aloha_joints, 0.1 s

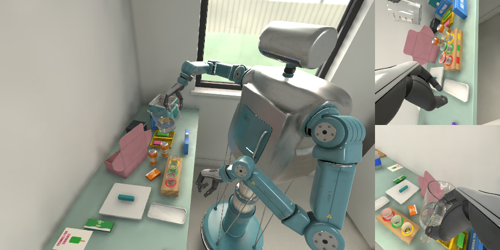R joints 17 81 -8 132 73 -71 69, 384 -305 372, -6 40 -91, 95 -26 -18, 42, tips 14 20 124, 20 77 125, 4 77 125. L joints 11 32 -44 133 12 -73 -9, 356 105 197, 35 20 -91, -51 86 -1, 6, tips 15 -32 124, 16 -62 125, 6 -44 74. Torso joints 455. Base. Camera 568 497 837, -25 -78 -57, -96 28 4
[0.197, 0.560, -0.770, 2.316, 0.208, -1.283, -0.157, 0.06, 0.015, -0.032, 0.124, 0.016, -0.062, 0.125, 0.006, -0.044, 0.074, 0.289, 1.411, -0.139, 2.307, 1.272, -1.239, 1.207, 0.44, 0.014, 0.020, 0.124, 0.020, 0.077, 0.125, 0.004, 0.077, 0.125, 0.455, 0.000, 0.000, 0.000]

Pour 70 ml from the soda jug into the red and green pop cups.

[0.198, 0.562, -0.768, 2.322, 0.209, -1.286, -0.156, 0.07, 0.015, -0.031, 0.125, 0.016, -0.062, 0.125, 0.006, -0.043, 0.074, 0.394, 1.325, -0.221, 2.336, 1.246, -1.325, 1.215, 0.28, 0.015, 0.047, 0.116, 0.020, 0.059, 0.121, 0.004, 0.066, 0.122, 0.454, 0.000, 0.000, 0.000]
